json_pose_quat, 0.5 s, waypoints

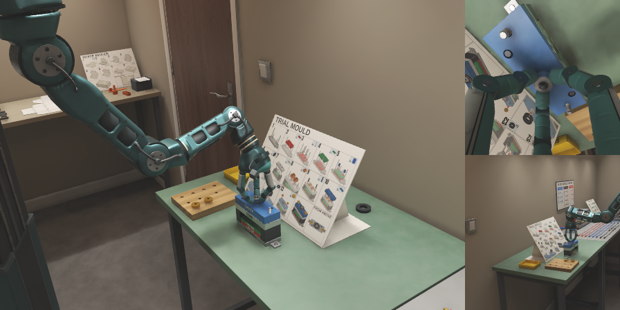R 540 168 122, 1 1 -100, -73 68 0, 19, tips 0 -17 152, 16 9 152, -16 9 152. Base. Camera 336 -943 746, 12 91 -39, 99 -15 -7
{"arm": {"position": [0.540, 0.168, 0.122], "rotation": [0.007, -0.399, 0.917, 0.001], "gripper": 0.019, "thumb": [0.000, -0.017, 0.152], "index": [0.016, 0.009, 0.152], "middle": [-0.016, 0.009, 0.152]}, "base": [0.000, 0.000, 0.000]}

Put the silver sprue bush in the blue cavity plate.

{"arm": {"position": [0.540, 0.168, 0.113], "gripper": 0.004, "thumb": [0.000, -0.010, 0.149], "index": [0.006, 0.006, 0.148], "middle": [-0.006, 0.004, 0.147]}}
